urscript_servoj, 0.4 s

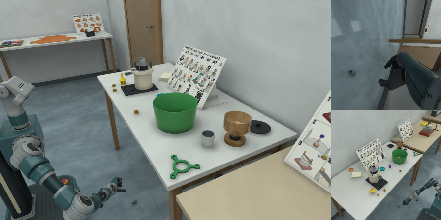R joints 45 51 -96 97 20 -1 -28, 464 -72 192, 69 15 -71, -22 98 -1, 22, tips 15 21 124, 15 72 125, 6 44 74, -10 40 66, -22 39 60. Torso joints 199. Base. Camera 313 -1142 1333, 36 80 -48, 90 -43 -4
servoj([0.7816, 0.8838, -1.6741, 1.6909, 0.3504, -0.0251, -0.4865])
rq_move(196)
set_thumb([0.015, 0.021, 0.124])
set_index([0.015, 0.072, 0.125])
set_middle([0.006, 0.044, 0.074])
set_ring([-0.010, 0.040, 0.066])
set_little([-0.022, 0.039, 0.060])
set_torso([0.199])
set_base([0.000, 0.000, 0.0000])

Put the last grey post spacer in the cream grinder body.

servoj([0.7886, 0.8891, -1.6758, 1.7033, 0.3729, -0.0326, -0.5045])
rq_move(195)
set_little([-0.021, 0.039, 0.060])
set_torso([0.159])
